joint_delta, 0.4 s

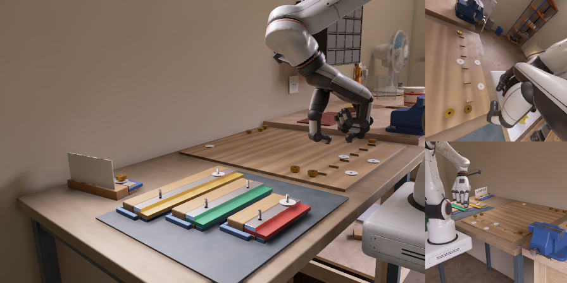R joints -31 -13 130 -51 120 123, 302 68 100, -1 2 -100, -66 -76 -1, 18, tips 24 39 155, 24 95 156, 8 61 105, -14 57 94, -30 56 85. Torso joints 435. Camera -38 858 317, 67 -71 -24, -73 -68 -4

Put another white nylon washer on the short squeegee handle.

R621503548513428526499i500500500m500500500r500500500l500500500
